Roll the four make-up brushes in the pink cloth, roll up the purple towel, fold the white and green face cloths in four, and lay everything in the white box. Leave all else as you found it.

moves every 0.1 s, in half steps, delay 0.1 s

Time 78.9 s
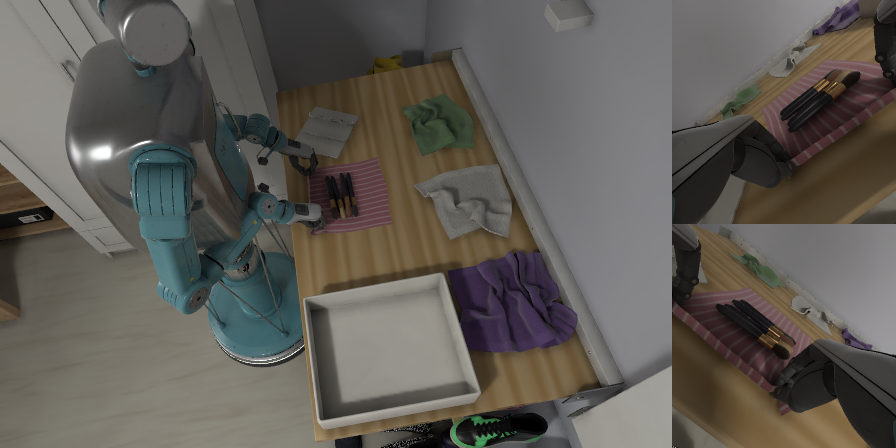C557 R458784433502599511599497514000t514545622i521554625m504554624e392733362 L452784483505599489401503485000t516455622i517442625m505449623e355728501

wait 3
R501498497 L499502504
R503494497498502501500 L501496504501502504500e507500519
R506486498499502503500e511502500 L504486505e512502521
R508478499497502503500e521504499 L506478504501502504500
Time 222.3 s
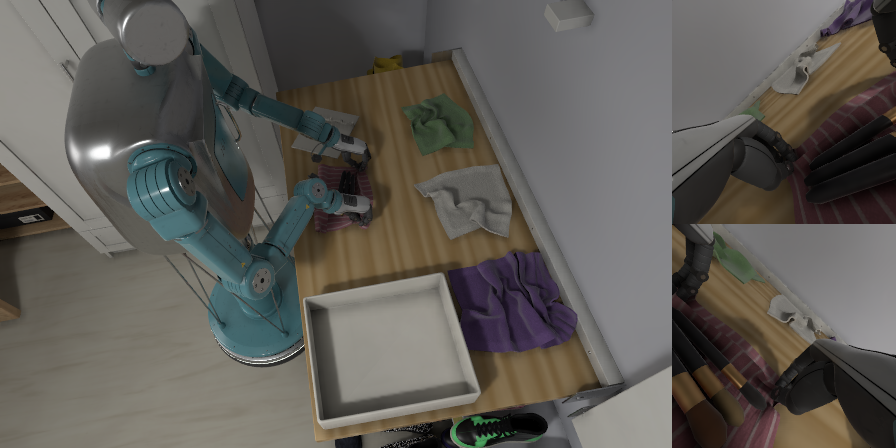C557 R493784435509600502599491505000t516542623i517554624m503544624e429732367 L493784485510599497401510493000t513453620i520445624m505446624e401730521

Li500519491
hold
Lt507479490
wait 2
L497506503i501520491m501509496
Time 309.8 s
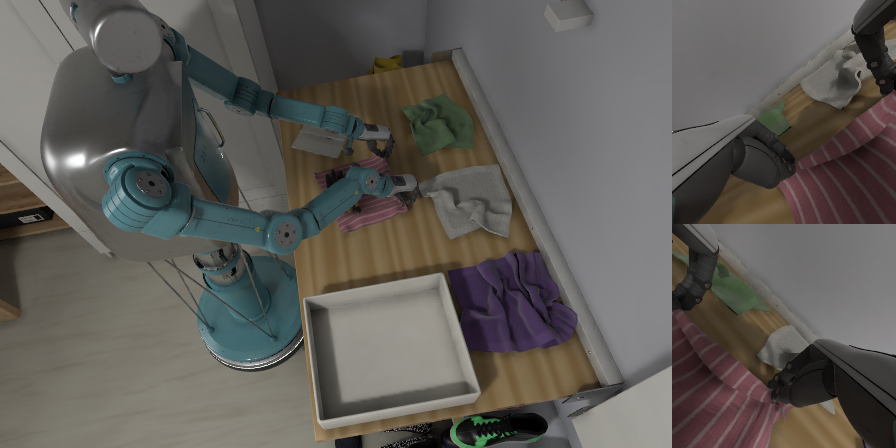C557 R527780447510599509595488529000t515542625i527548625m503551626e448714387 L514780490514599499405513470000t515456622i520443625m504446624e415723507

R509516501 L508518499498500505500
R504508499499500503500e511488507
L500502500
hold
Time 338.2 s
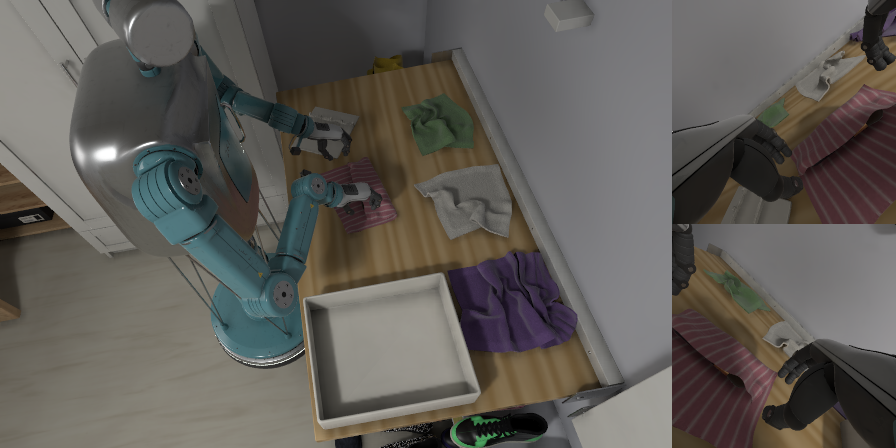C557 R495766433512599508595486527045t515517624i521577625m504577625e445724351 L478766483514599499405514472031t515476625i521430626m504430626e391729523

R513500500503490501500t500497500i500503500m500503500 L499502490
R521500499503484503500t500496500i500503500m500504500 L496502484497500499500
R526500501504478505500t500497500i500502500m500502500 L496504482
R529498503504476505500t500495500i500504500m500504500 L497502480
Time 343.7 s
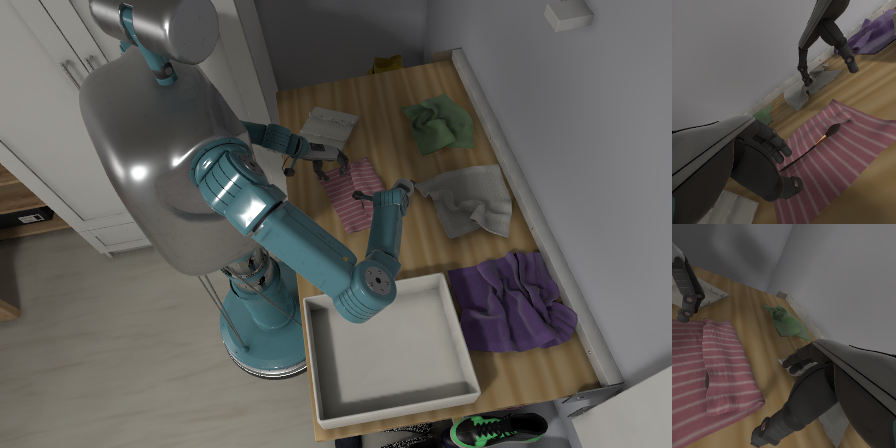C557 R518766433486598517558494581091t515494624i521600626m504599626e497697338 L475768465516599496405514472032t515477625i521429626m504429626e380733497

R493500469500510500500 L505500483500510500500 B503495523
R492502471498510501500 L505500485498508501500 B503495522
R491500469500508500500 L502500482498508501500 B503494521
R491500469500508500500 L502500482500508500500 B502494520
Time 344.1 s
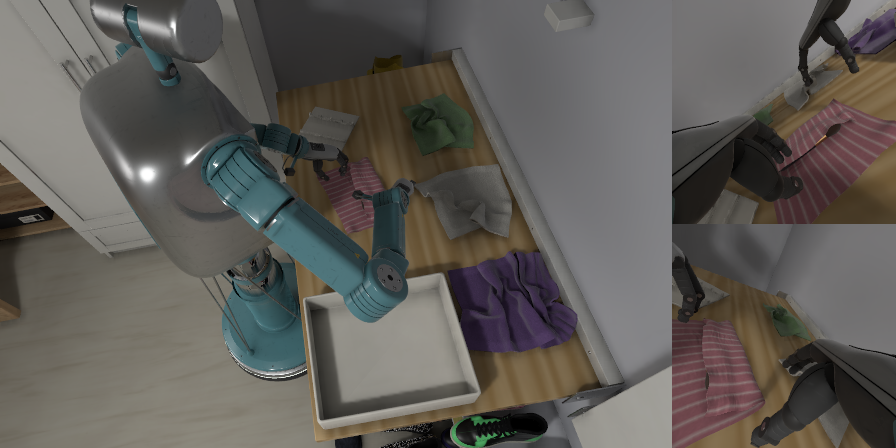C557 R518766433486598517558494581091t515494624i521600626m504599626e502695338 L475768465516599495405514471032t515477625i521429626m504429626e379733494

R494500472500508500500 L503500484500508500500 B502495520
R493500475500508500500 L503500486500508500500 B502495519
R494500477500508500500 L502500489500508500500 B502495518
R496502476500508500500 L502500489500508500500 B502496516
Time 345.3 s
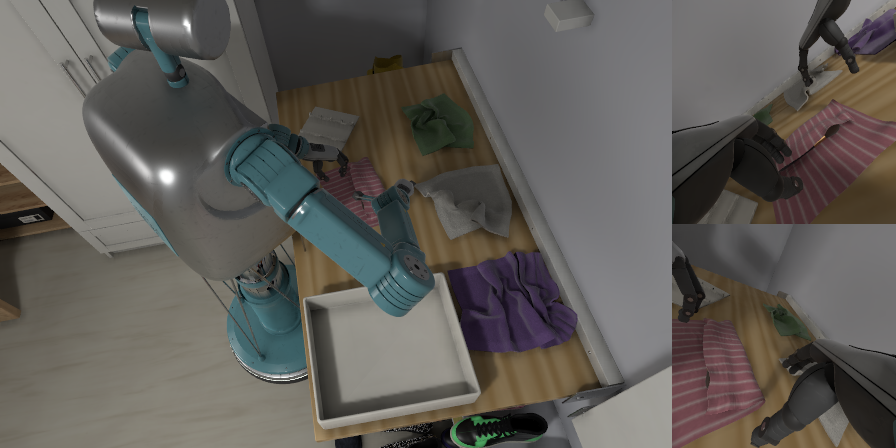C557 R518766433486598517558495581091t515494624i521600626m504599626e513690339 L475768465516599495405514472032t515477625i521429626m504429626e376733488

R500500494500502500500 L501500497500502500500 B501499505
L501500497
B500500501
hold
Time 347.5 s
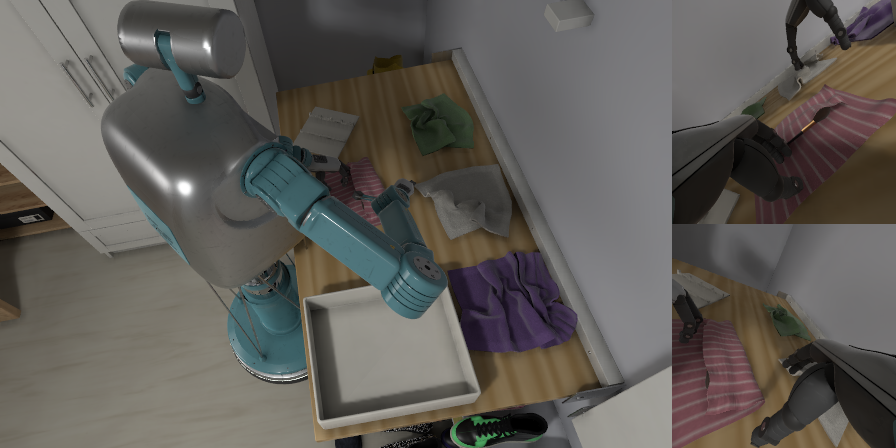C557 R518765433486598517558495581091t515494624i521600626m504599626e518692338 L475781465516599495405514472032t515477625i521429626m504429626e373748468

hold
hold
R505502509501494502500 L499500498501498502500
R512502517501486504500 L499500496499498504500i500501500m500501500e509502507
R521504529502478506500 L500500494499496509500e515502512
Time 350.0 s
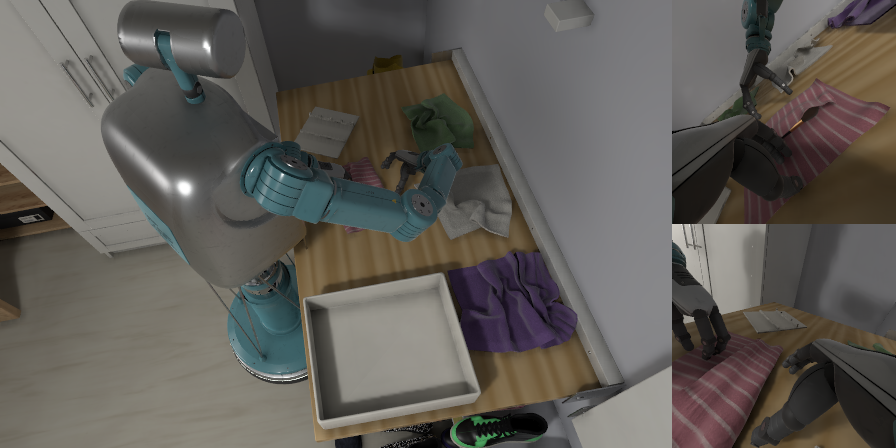C557 R518780468451586489471496596091t515494624i521600626m504599626e522717392 L475783460504600496406502466031t515476625i521430626m504430626e380748465

hold
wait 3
R499502498
R497506499499498498500
R495508498
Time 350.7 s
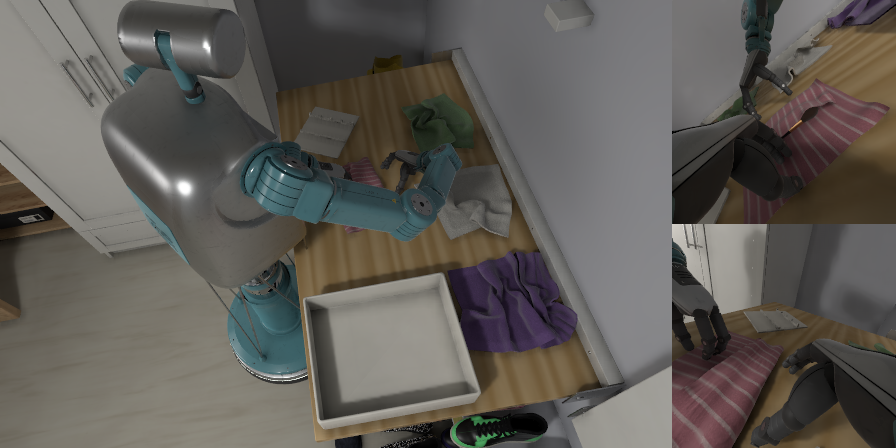C557 R517781468452587488470496595091t515494624i521600626m504599626e522717391 L475783460504600496406502466031t515476625i521430626m504430626e380748465

R493508498
R492508496500498500500
R491508499
R489506500
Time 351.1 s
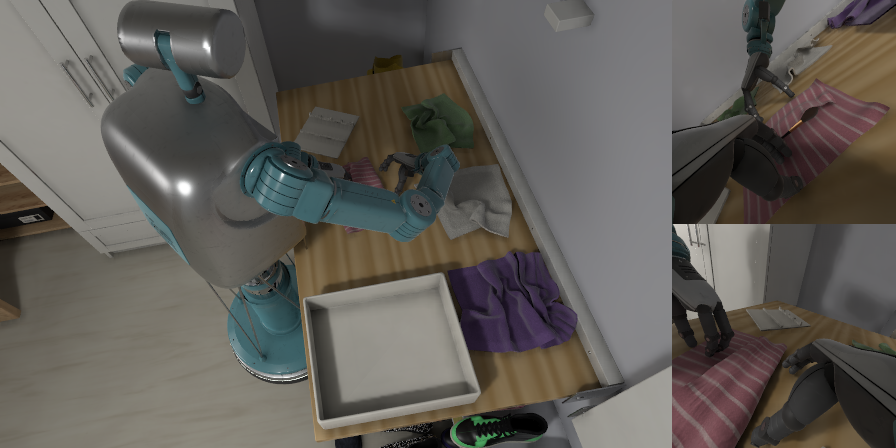C557 R516783467452587488469497595091t515494624i521600626m504599626e522718391 L475783460504600496406502466031t515476625i521430626m504430626e380748465

R489504500
R492504496
R493504498
hold
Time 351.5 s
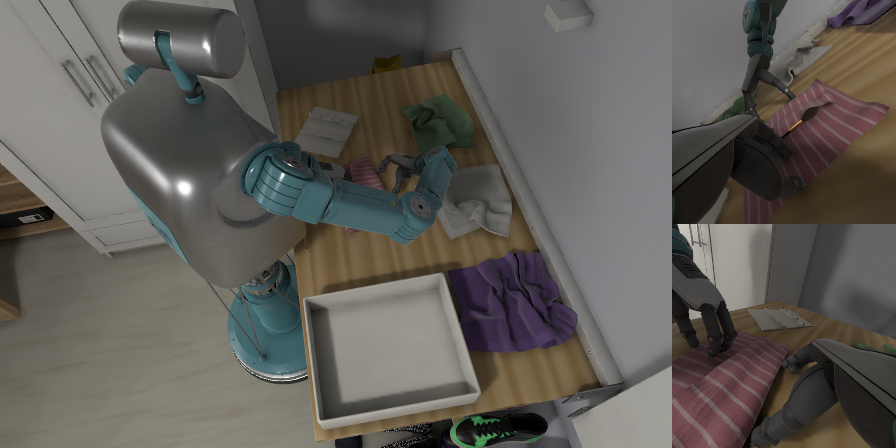C557 R514783467452587488469496595091t515494624i521600626m504600625e521718390 L475783460504600496406502466031t515476625i521430626m504430626e380748465

R497502499
hold
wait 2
L500506500
L500512500
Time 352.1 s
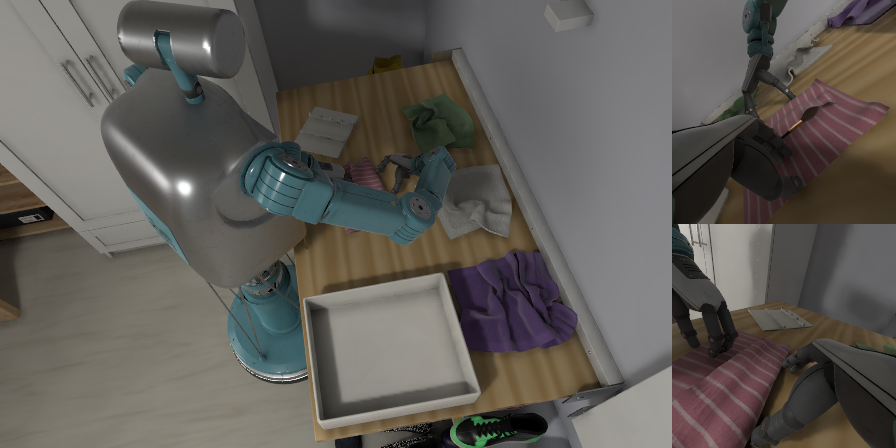C557 R514783467452587488469496595091t515494624i521600626m504600625e521718390 L475783460504600496406502466031t515476625i521430626m504430626e380748465

L500512500
L500510500
hold
Lt501500500
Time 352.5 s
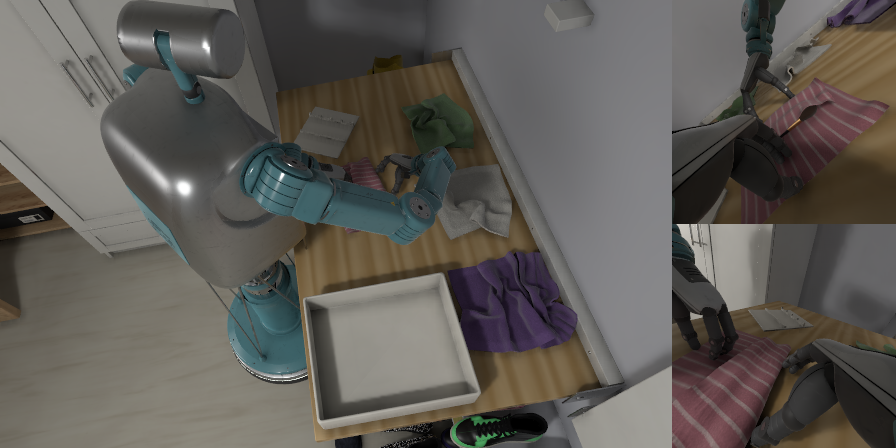C557 R514783467452587488469496595091t515494624i521600626m504600625e521718390 L476784460504600496406502466031t514476624i521430626m504430626e380748465

L498508501
Rm499499500 L498506501m501501500
hold
Lm501501499
Lt501500500
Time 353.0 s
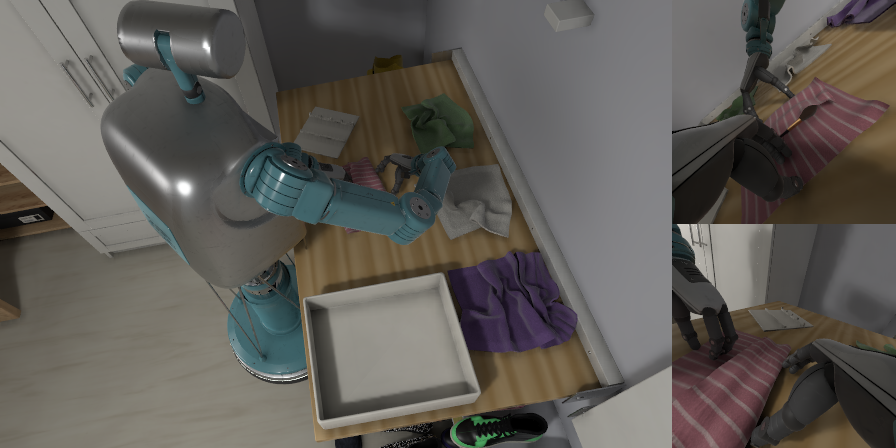C557 R514783467452587488469496595091t515494624i521600626m504600625e521718390 L475784460504600496406502466030t515476624i521430626m505431625e380748465

hold
Lm499499500
hold
hold
L500506500
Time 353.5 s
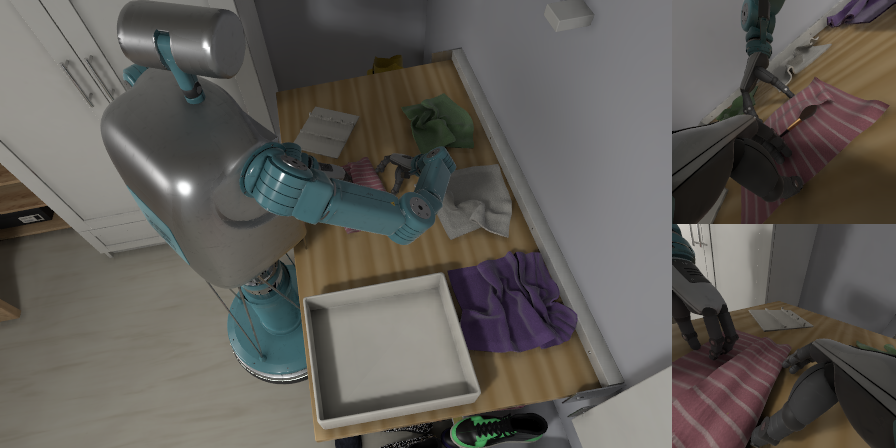C557 R514783467452587488469496595091t515494624i521600626m504600625e521718390 L475784460504600496406502466030t515476624i521430626m504431625e380748465

L500506500499500503500
L500506500499500504500
hold
L500506500m500500501
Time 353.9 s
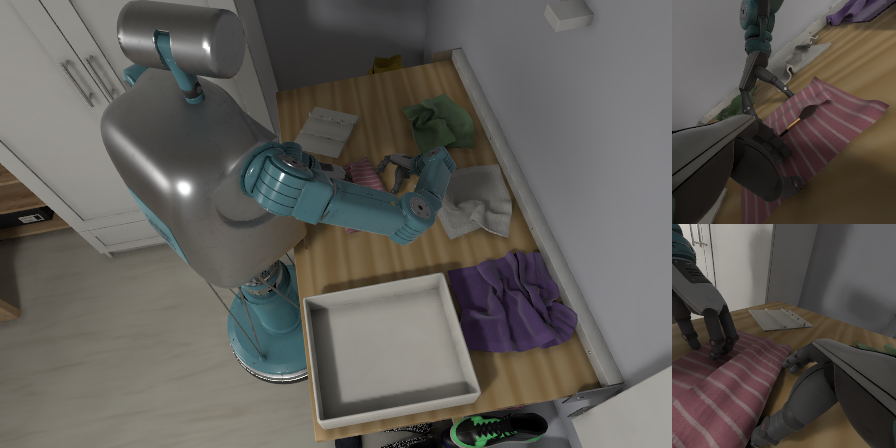C557 R514783467452587488469496595091t515494624i521600626m504600625e521718390 L476784460502600495406500466030t515476624i521430626m504431625e380748465

L500508500
hold
Lt501500501
Lm501499501
Li500500499m501498501
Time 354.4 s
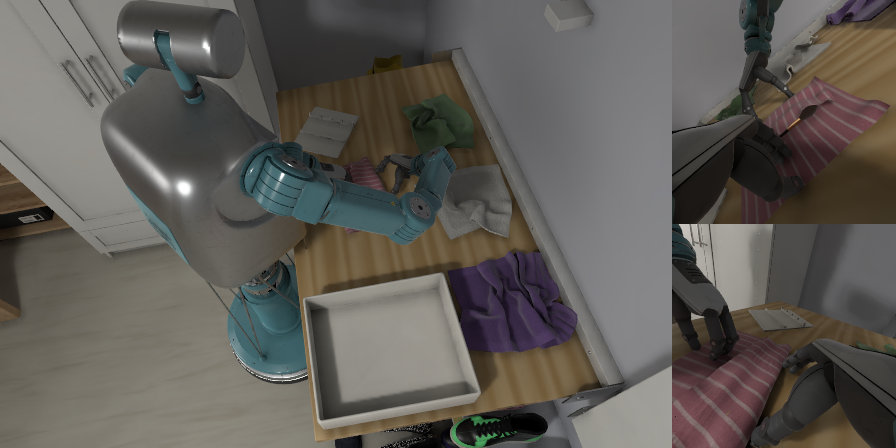C557 R514783467452587488469496595092t515494624i521600626m504600625e521718390 L476784460502600495406500466030t515476625i521430626m504432625e381748464

Rm500498501
Lt501500500
hold
Lt501498500i500501501m500501501
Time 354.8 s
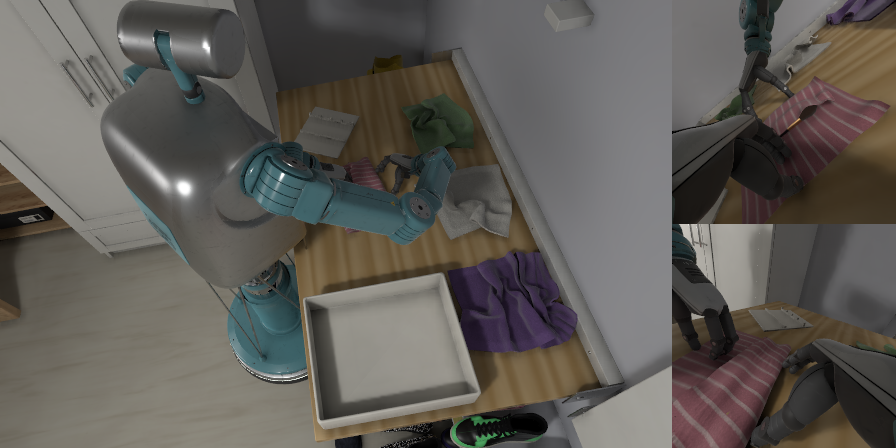C557 R514783467452587488469496595091t515494624i521600626m504600626e521718390 L476784460502600495406500466030t515476625i521431625m505432625e381748465

L500508500t500495499i500500501m499501500
L501508502t501489497i500503499m500503499
L503508501t501483495i500509497m500505498
Rm499499500 L503506501t501481495i499511497m500506499
L503504501m500504499
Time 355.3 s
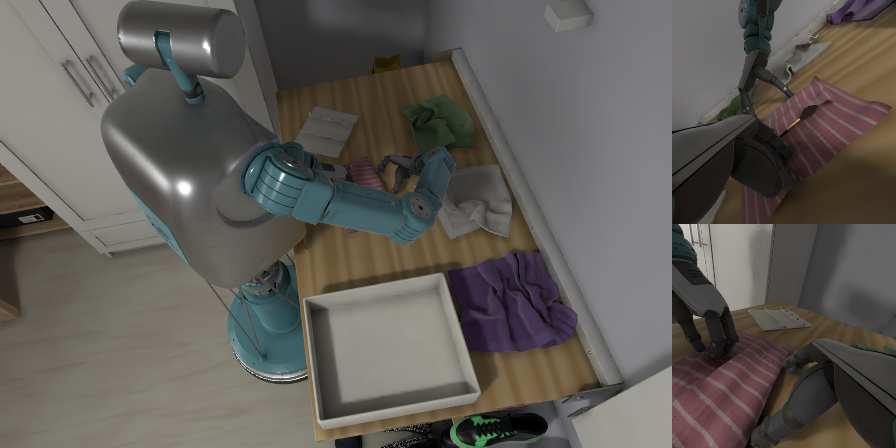C557 R514783467452587488469496595091t515494624i521600626m504600626e521718390 L477784460502600495406500466004t516458620i521440623m504437623e381748465

L503506503499500498500i500505499m500503500
Lt501495498i500505499m500503499
L499508503t501496499i500504499m500503500
Lt501499500i500503500
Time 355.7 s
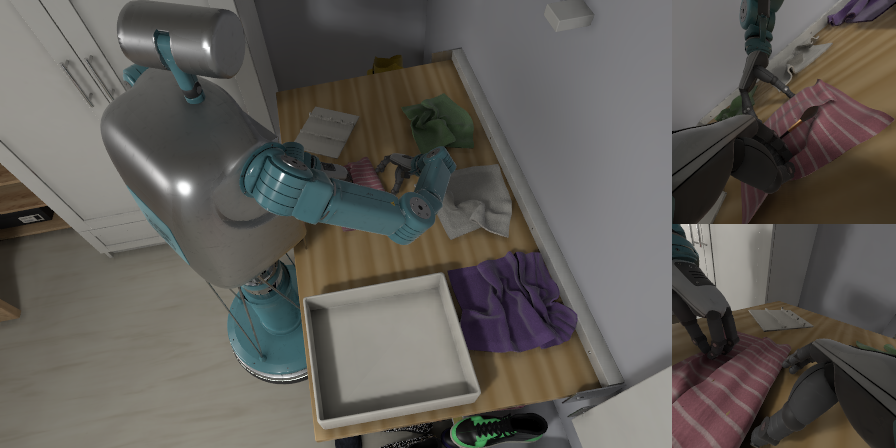C557 R514783467452587488469496595091t515494624i521600626m504600625e521718390 L477784460503600495406501466000t516456620i521440623m504440623e381748465

Lt500501501i500501500m500500501
Lt500503502i500500501
Lt500504502i500498501
Lt500505502m500498502
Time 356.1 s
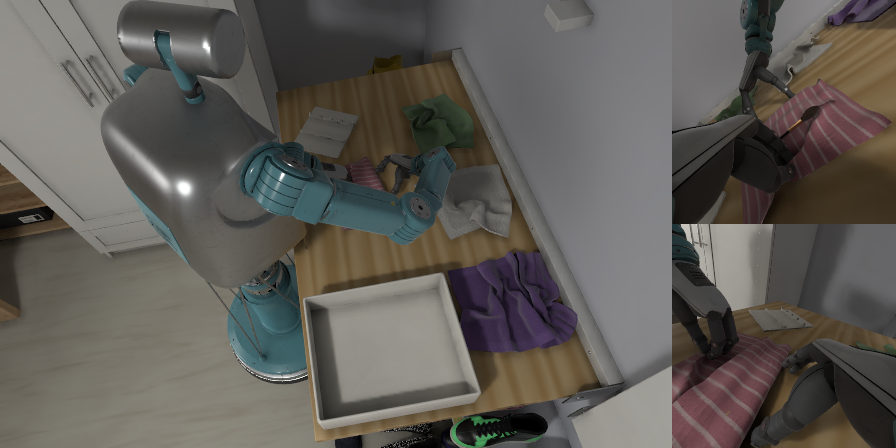C557 R514783467452587488469496595091t515494624i521600626m504600625e521718390 L477784460503600495406502466002t515458622i521441624m504441623e381748465

Lt500505502i500497501
Lt500505502
Lt500505502i500497501
Rm499498500
L497508499t500502501i500500501m500499501
L497506499502498499500i500501500
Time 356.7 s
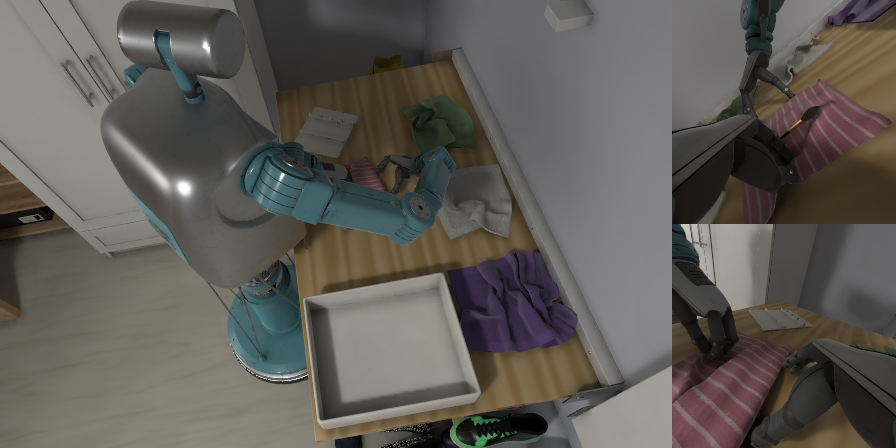C557 R514783467452587488469496595091t515494624i521600626m504600625e521718390 L477784460504600495406502466005t515460623i521439625m504441624e381748465

L497506499501498497500t501496499i500505499m500501500
L497504499501500497500t501487495i500510497m500505499
L498504501501500497500t502481492i500514495m500507498
Rm500498500 Lt502482492m500506498
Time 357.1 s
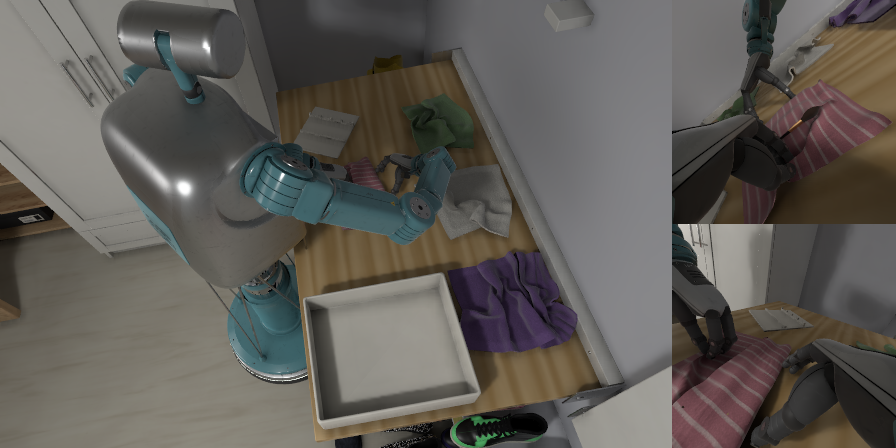C557 R514783467452587488469496595091t515494624i521600626m504600625e521718390 L477784460506600496406504465000t515456622i521442624m504444624e380748464

Li499512495m500505498
L499504498m500505498
Li499513495
Lt503482492i499513495
Rm499499500 Lm500506498
hold
Li499514495
hold
Rm499499501
L500500500500500500500t503481491
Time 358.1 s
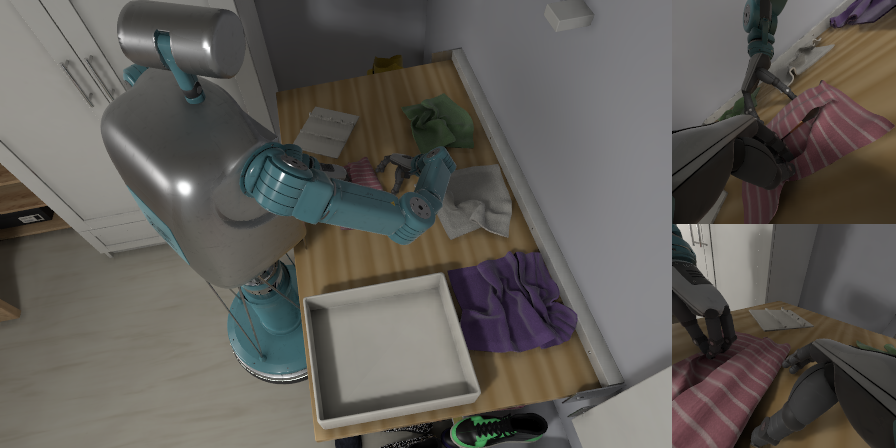C557 R514783467452587488469496595091t515494624i521600626m504600625e521718390 L477784460506600497406504465000t515456622i521442624m504445624e380748464

L500498500
L501496502i499514494
L501492502501500497500
L503486501
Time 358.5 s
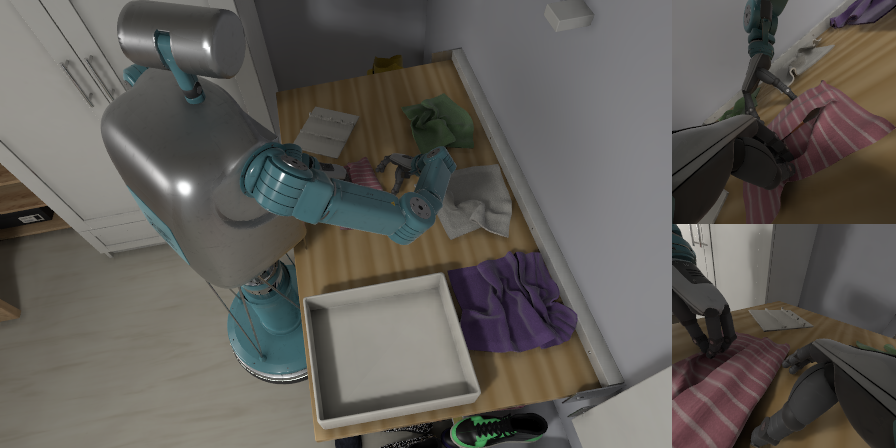C557 R514783467452587488469496595091t515494624i521600626m504600625e521718390 L477783460507600497407506465000t515456622i520442624m504445624e380748464

L504482501501502497500m501506497
L507480502501502496500
L505484502502500495500
L505486502502500495500
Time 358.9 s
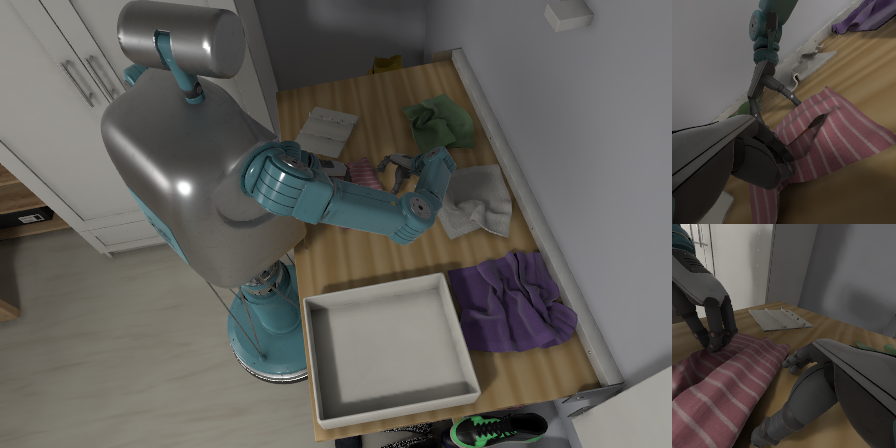C557 R514783467452587488469496595091t515494624i521600626m504600626e521718390 L478779461510599498407509466000t515456622i520442624m504445624e380748465

L507486502502500495500
L510486503502500493500
L510486505502500493500
Rm499500500 L510486505504500492500
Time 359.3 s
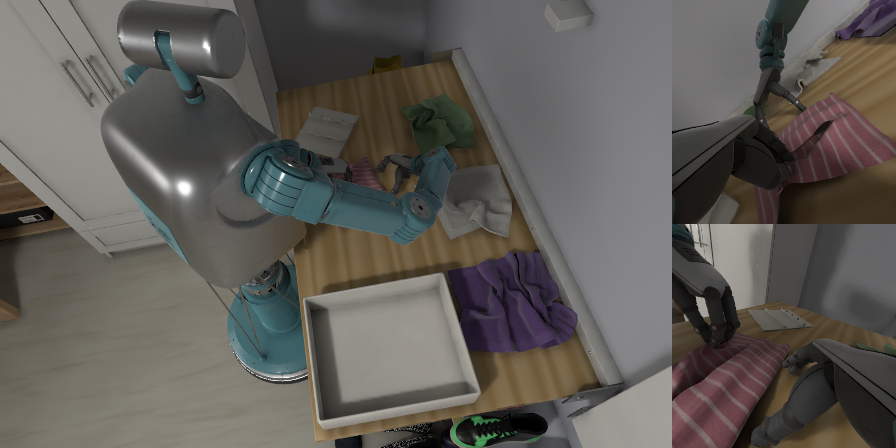C557 R514783467452587488469496595091t515494624i521600626m504600626e521718390 L480776462514599500407513466000t515456622i520442624m504445624e380748465

L512486504504500492500
L511488502503502490500
L512488504503502490500
L512490504503500490500
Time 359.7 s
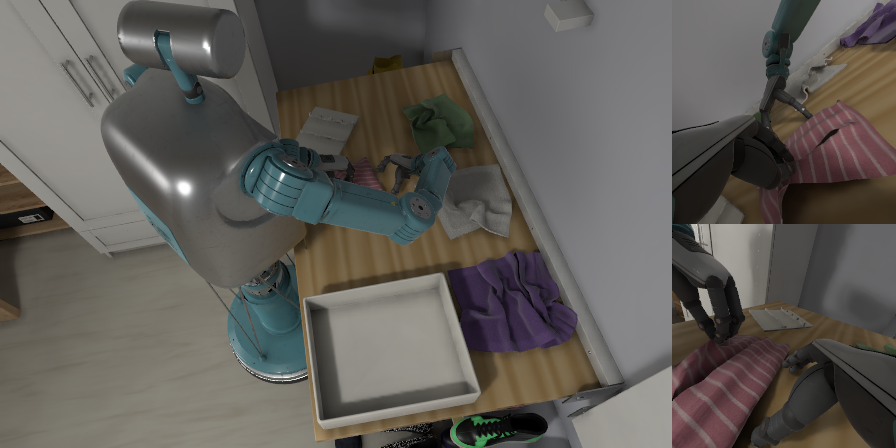C557 R514783467452587488469496595091t515494624i521600626m504600625e521718390 L482774462520598502408519467000t515456622i520442624m504445624e380748465

L512492504502500493500
L510494503502500495500
hold
L502500499499500498500
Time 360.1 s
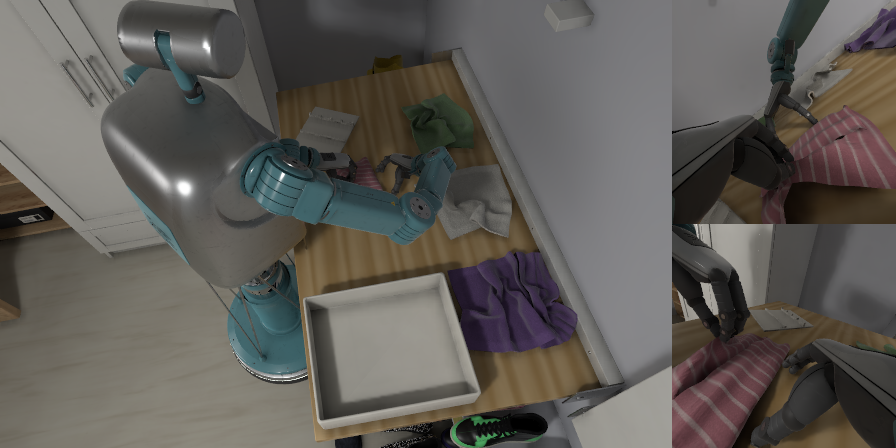C557 R514783467452587488469496595091t515494624i521600626m504600625e521718390 L484773463524597503409524467000t515456622i520442624m504445624e380748465

hold
Rm499500500
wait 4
L503498501502500499500
L503494501501500497500
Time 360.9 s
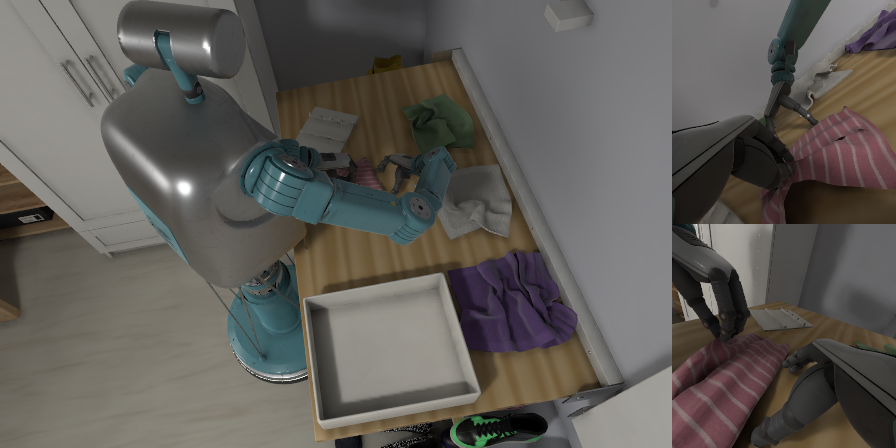C557 R514783467452587488469496595091t515494624i521600626m504600625e521718390 L485773463524597503409524467000t515456622i520442624m504445624e380748465

L505492502501500496500
L505490502502500495500
L508488504502500495500
L509488501502502493500
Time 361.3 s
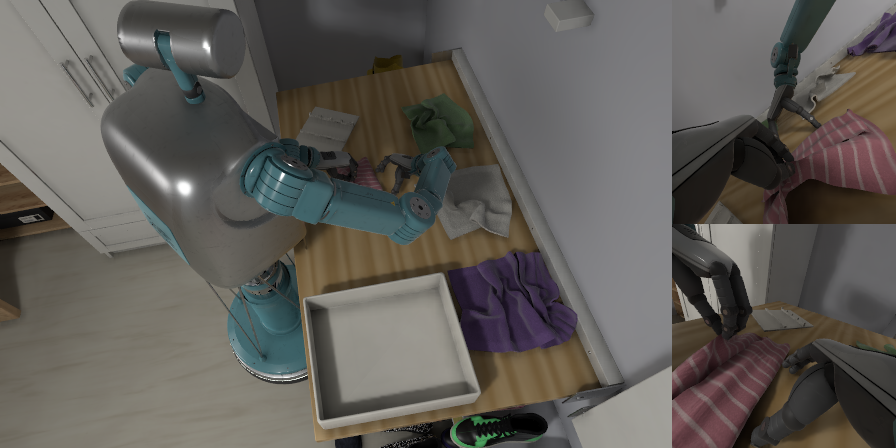C557 R514783467452587488469496595091t515494624i521600626m504600625e521718390 L486770463528596504410528468000t515456622i520442624m504445624e380748466

L509490501502502493500
L507490502502500495500
L508490504502500495500
L510490503502500495500
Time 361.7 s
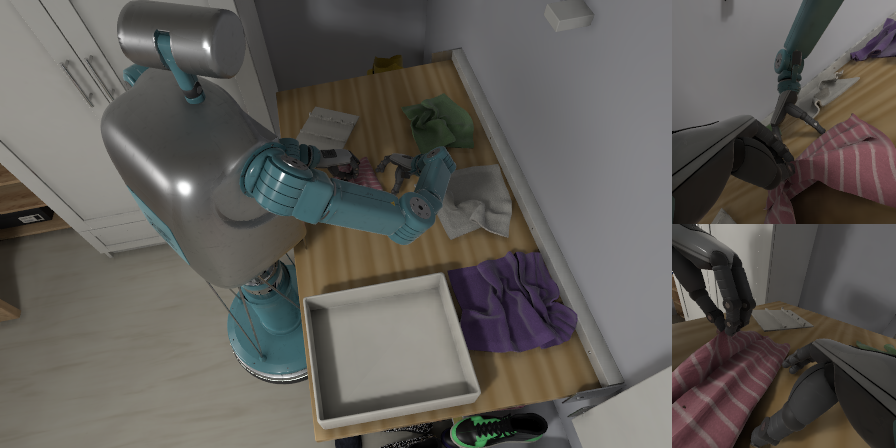C557 R514783467452587488469496595091t515494624i521600626m504600625e521718390 L488768464532595506411532469000t515456622i520442624m504445624e381748466

L508490504502500495500
L509490501501500496500
L509490501501500496500
L510492503501500496500
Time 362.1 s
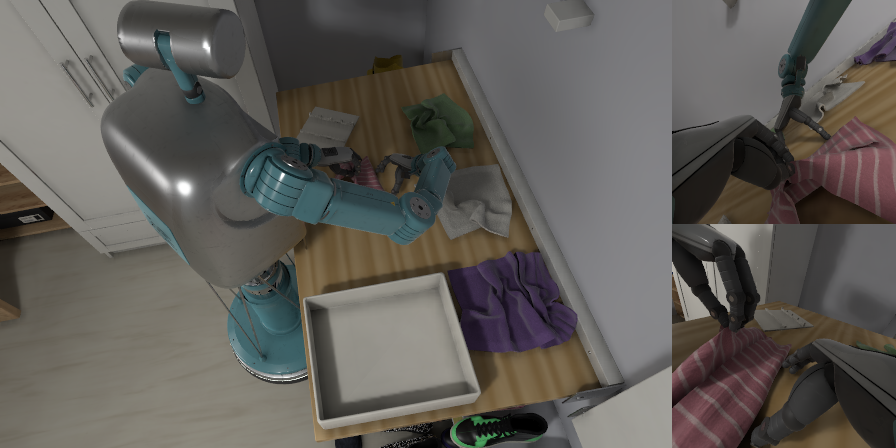C557 R514783467452587488469496595091t515494624i521600626m504600625e521718390 L490766464535594507412535469000t515456622i520442624m504445624e381748466

L508492504502500495500
L510492503502500495500
L509492501501500496500
L509492501501500496500
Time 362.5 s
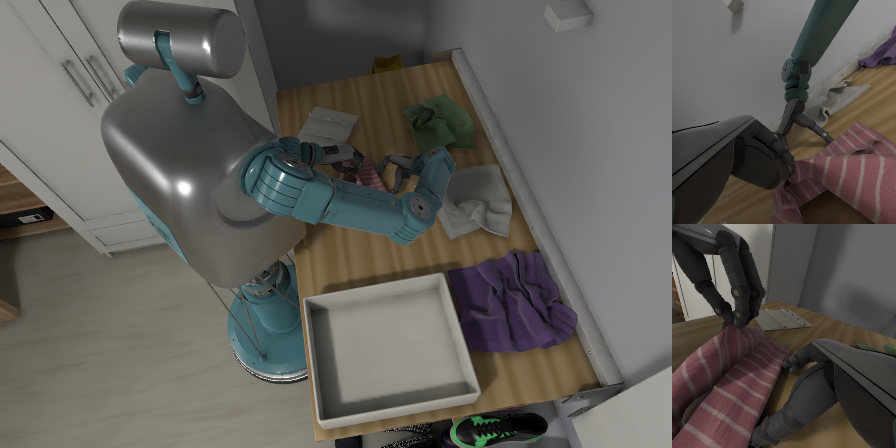C557 R514783467452587488469496595091t515494624i521600626m504600625e521718390 L492764465538592508413538469000t515456622i520442624m504445624e382748466

L510492503501500496500
L510492503501500496500
L510492503502500495500
L511492502
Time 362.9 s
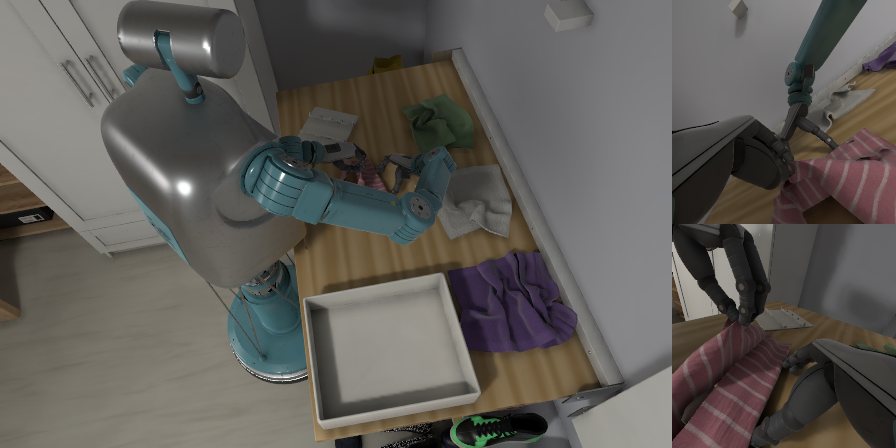C557 R514783467452587488469496595091t515494624i521600626m504600625e521718390 L494763465541591508414542470000t515456622i520442624m504445624e383748466

L511494502501500497500
L511494502501500496500
L511494502
L511492502501500496500
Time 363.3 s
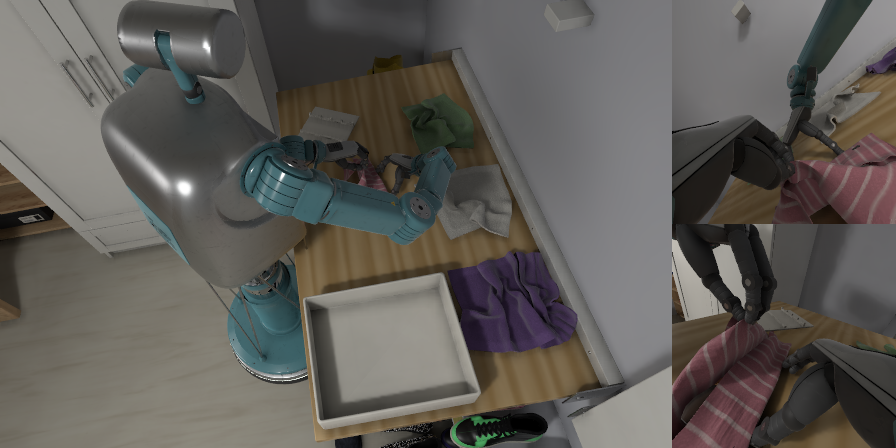C557 R514783467452587488469496595091t515494624i521600626m504600625e521718390 L496761466543590509415544470000t515456622i520442624m504445624e385748466

L510494503e509500514
L507496502e507500519
Le505500513
hold
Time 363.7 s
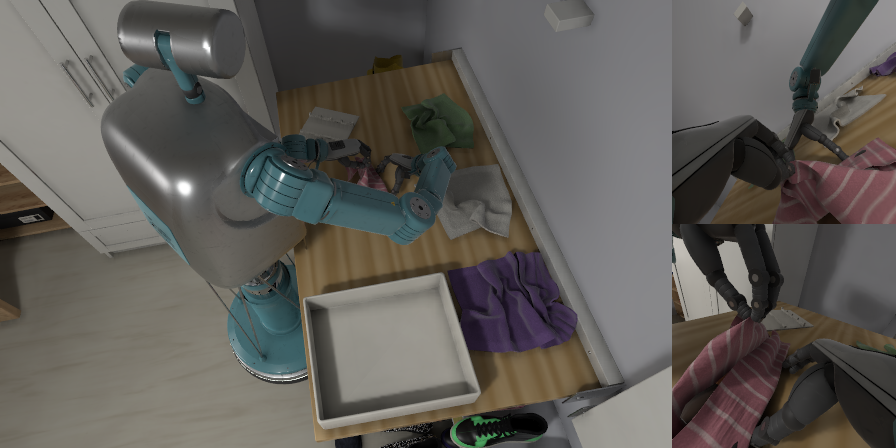C557 R514783467452587488469496595091t515494624i521600626m504600625e521718390 L497760466544589509416545470000t515456622i520442624m504445624e386748469

hold
hold
hold
hold
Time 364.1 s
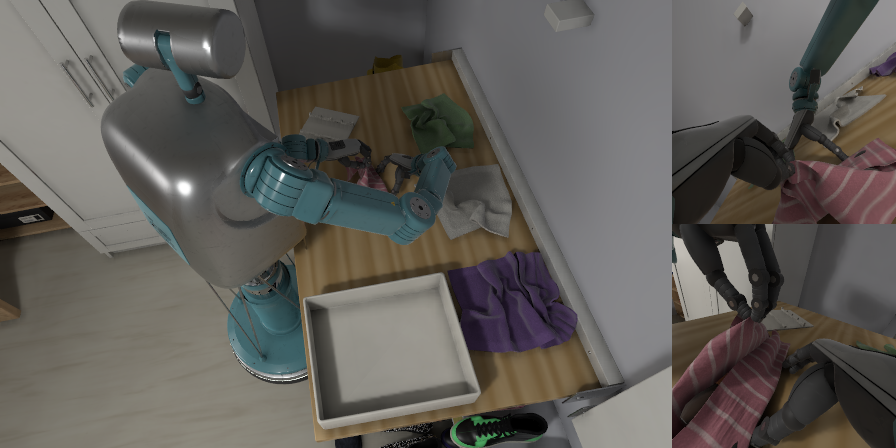C557 R514783467452587488469496595091t515494624i521600626m504600625e521718390 L497760466544589509416545470000t515456622i520442624m504445624e386748469

R500502500498500501500 L503500501502500499500
R500502500497500503500 L505498502501500497500
R500502500498500505500m499499501 L511494502e509498507
R501502502496500508500 L514494503501498497500e514498516
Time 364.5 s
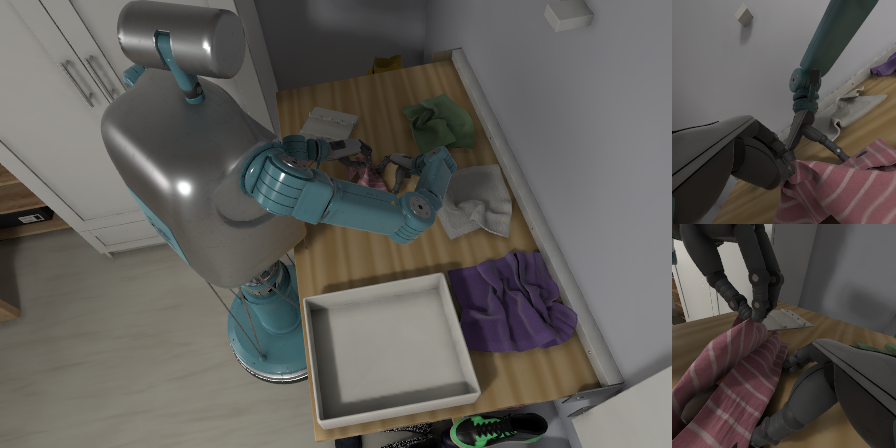C557 R514783467449585487469496595092t515494624i521600626m504600625e521718391 L499760467545589510416546470000t515456622i520442624m504445624e387748469

R501502502497500510500 L513494502501498497500e513498519
R499502503496498508500 L512496504501500496500e511498517
R498502501496498508500 L514496503e510498511
R498502501496500508500 L514498503501500497500e510498505
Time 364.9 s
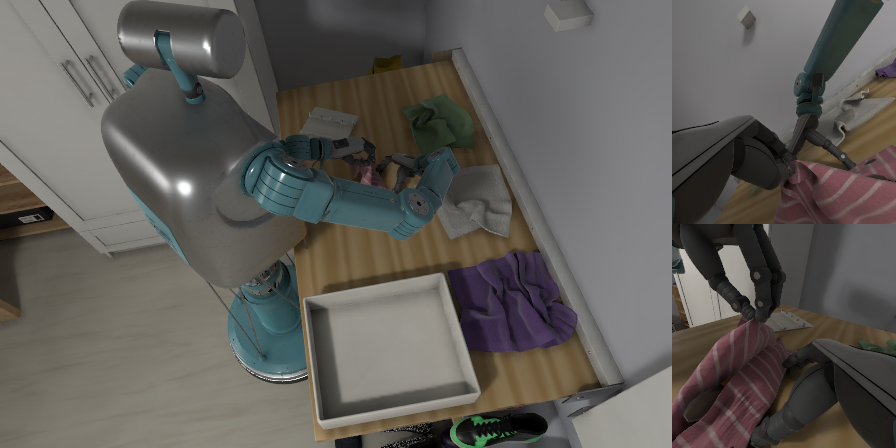C557 R514783467445582486469496595091t515494624i521600626m504600626e521719394 L501759467547588511417548470000t515456622i520442624m504445624e390747473

R498502501496500508500 L513498502501500497500
R498502501496498506500 L511498502501500497500
R498502501498498505500m500499500 L511498502501500497500e509498507
R498502501498498505500 L512498504501500497500e511496513
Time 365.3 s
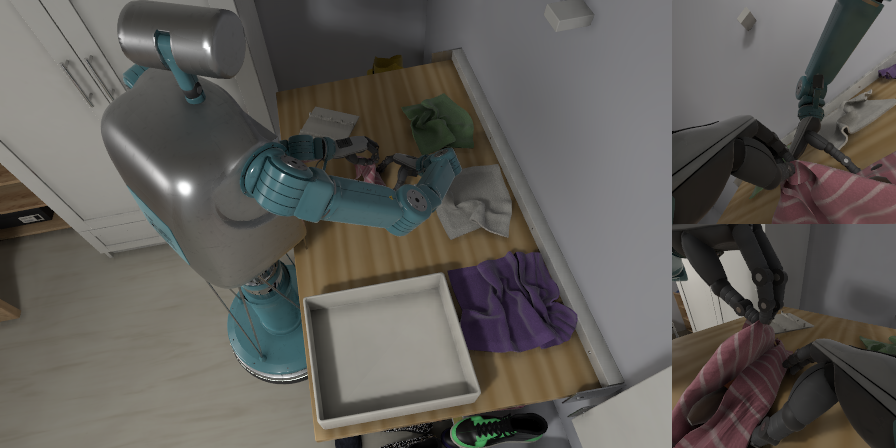C557 R514783467441579484469496595091t515494624i521600626m504600626e520719397 L504758468549586512418550471000t515456622i520442624m504445624e392747473

R498502501496500508500 L512500504501500497500e511496517
R500502500 L511502502e511496517
R500502500498498505500 L511504502501500497500e508498510
R500502500498498505500 L511504502501500496500e508498504
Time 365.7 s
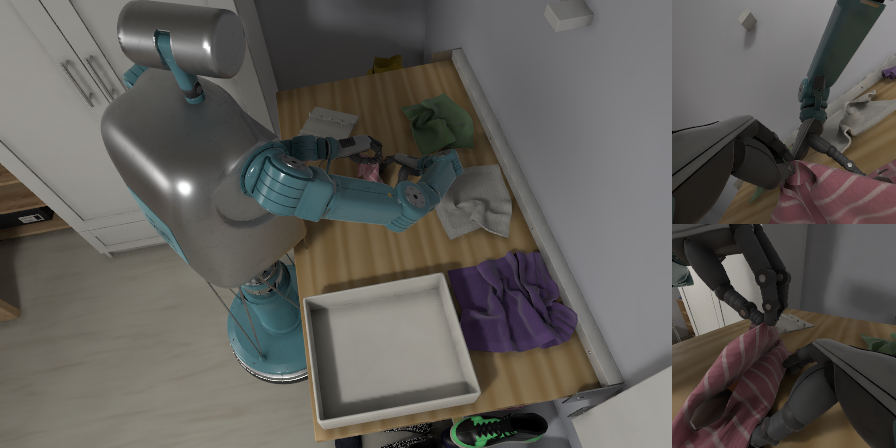C557 R514783467438576483469496595091t515494624i521600626m504600625e519719400 L507759469550585512419552471000t515456622i520442624m504445624e394746476

R499502503498500505500 L511506502
R498502501498500505500 L511508502
R498502501498498505500m500500499 L511508502501500497500
R500502500498498505500 L511508502e508496510
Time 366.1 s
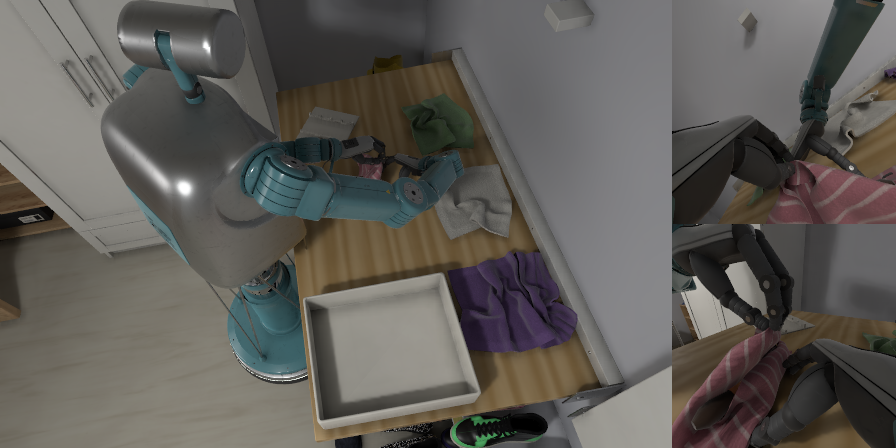C557 R514783467435574482469496595091t515494624i521600626m504599625e518719403 L509760469552585513420553471000t515456622i520442624m504445624e395746476

R500500500498498505500 L510510503e511496517
L510512505499500498500e511496517
R501500502497500503500m500500501 L510512503499500498500e507496508
L510512503501500497500
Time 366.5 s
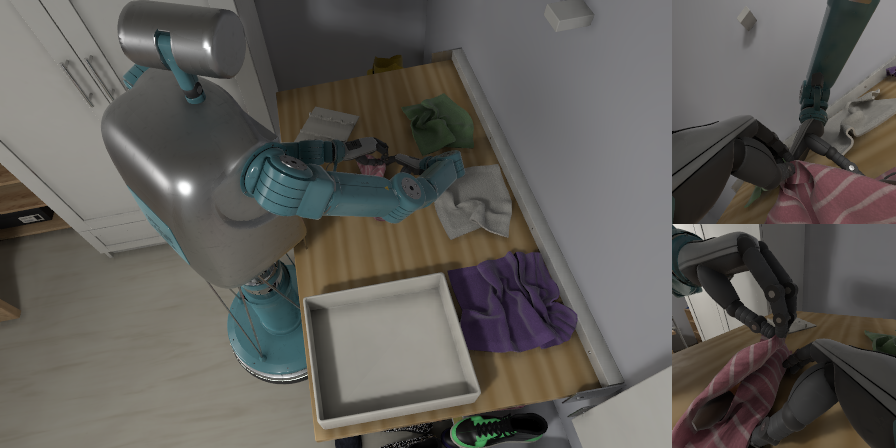C557 R514783467433572481468496595091t515494624i521600626m504600625e517719406 L511762470553584513421554471000t515456622i520442624m504445624e397745479

R500500500499500503500 L509510501
L507508502
Rm499500500 L504504501
hold
